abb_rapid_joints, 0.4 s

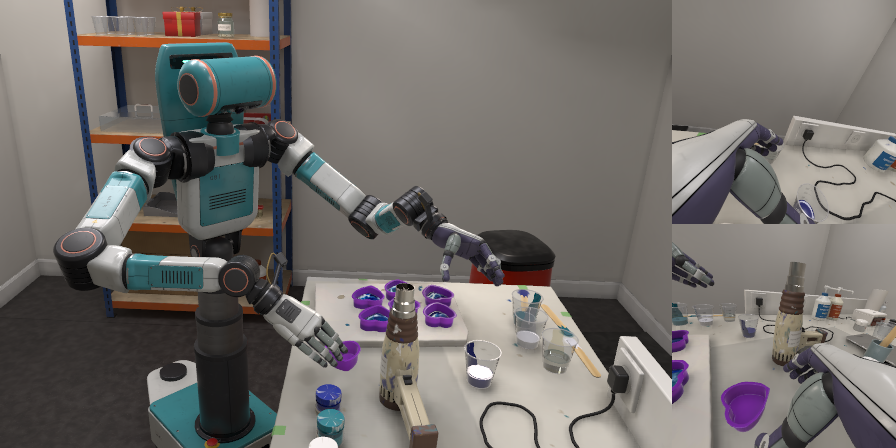R joints 64 50 -68 99 -122 40 -123, 617 -119 870, 5 53 -85, 99 5 9, 85, tips 15 -2 122, 21 98 121, 4 97 123, -12 98 120, -28 96 101. L joints 55 24 -32 87 12 -64 101, 763 165 987, 64 -53 -56, -64 -77 0, 93, tips 15 10 122, 21 -103 119, 4 -105 123, -13 -106 119, -28 -102 98. Torso joints 344. Camera 1366 -782 1505, -69 63 -35, 67 74 2
T_ROB_R: MoveAbsJ [64.0,50.4,-67.8,99.3,-121.5,39.8,-123.0], vmax, fine, tool0;
T_ROB_R: g_MoveTo 84.7;
T_ROB_R: Set_thumb [15.0,-2.3,122.1];
T_ROB_R: Set_index [21.2,97.9,120.8];
T_ROB_R: Set_middle [4.0,96.9,122.9];
T_ROB_R: Set_ring [-12.4,97.5,119.6];
T_ROB_R: Set_little [-28.3,95.6,101.2];
T_ROB_L: MoveAbsJ [54.9,24.4,-31.8,86.8,11.9,-63.5,100.8], vmax, fine, tool0;
T_ROB_L: g_MoveTo 93.1;
T_ROB_L: Set_thumb [15.0,9.7,122.0];
T_ROB_L: Set_index [21.3,-103.4,119.1];
T_ROB_L: Set_middle [4.0,-104.9,122.9];
T_ROB_L: Set_ring [-12.6,-105.6,119.4];
T_ROB_L: Set_little [-28.4,-101.5,98.4];
Set_torso [343.7];

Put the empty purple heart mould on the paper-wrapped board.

T_ROB_R: MoveAbsJ [66.6,46.4,-72.4,93.0,-105.7,35.8,-143.1], vmax, fine, tool0;
T_ROB_R: g_MoveTo 83.6;
T_ROB_R: Set_thumb [15.0,-1.6,122.1];
T_ROB_R: Set_index [21.2,96.9,121.3];
T_ROB_R: Set_middle [4.1,97.9,122.9];
T_ROB_R: Set_ring [-12.4,97.7,119.6];
T_ROB_R: Set_little [-27.8,96.6,101.0];
